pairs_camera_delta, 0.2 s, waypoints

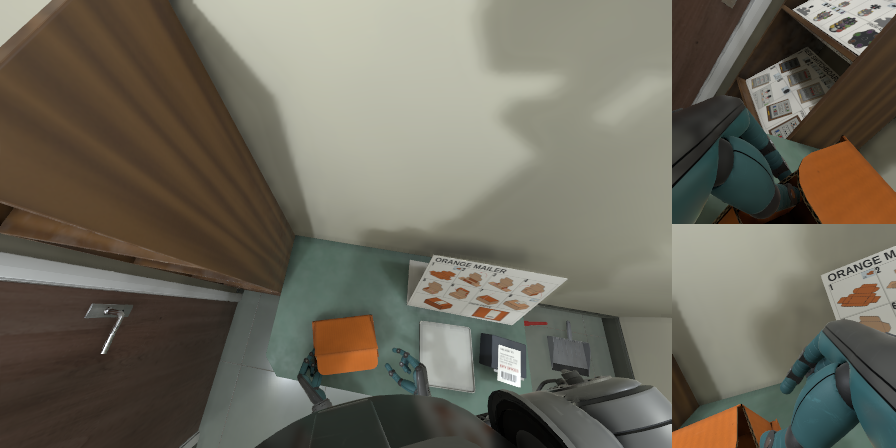R 182 434 719, -72 -32 62, 42 -91 3, 24, tips 15 19 125, 15 74 125, 6 44 74, -10 40 66. L -71 452 783, 23 -73 65, 97 22 -9, 0, tips 15 -38 125, 16 -53 125, 6 -44 66, -10 -42 58. Base. Head -12 69. Camera 1809, 0 -36 -93

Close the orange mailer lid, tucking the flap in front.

R: position x=+0 y=-10 z=-20 rotation rx=+3.1 ry=+2.6 rz=-17.8 grip=+1 thumb thumb_x=+0 thumb_y=+1 thumb_z=-1 index index_x=+0 index_y=+0 index_z=+0 middle middle_x=+0 middle_y=+0 middle_z=+0 ring ring_x=+0 ring_y=+0 ring_z=+0 | L: position x=+0 y=+0 z=+2 rotation rx=-0.4 ry=+0.1 rz=+0.1 thumb thumb_x=-1 thumb_y=-7 thumb_z=-2 index index_x=+1 index_y=+5 index_z=-1 middle middle_x=+0 middle_y=+0 middle_z=+0 ring ring_x=+0 ring_y=+0 ring_z=-1
